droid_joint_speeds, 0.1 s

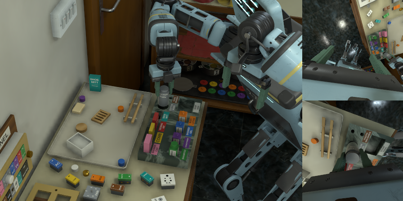R joints 141 70 -101 136 -80 90 -11, 364 -285 109, 0 0 -100, -97 23 0, 41. L joints 170 31 -88 88 133 -115 80, 399 159 434, 0 -1 -100, 22 -98 1, 110. Torso joints 336. Base. Camera 1148 894 1255, -40 -65 -64, -86 50 3

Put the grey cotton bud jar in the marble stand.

[-0.09, 0.01, -0.09, 0.02, -0.15, -0.10, 0.01, 0.66, 0.00, 0.00, 0.00, 0.00, 0.00, 0.00, 0.00, 0.00, 0.002, 0.000, 0.000, 0.00]
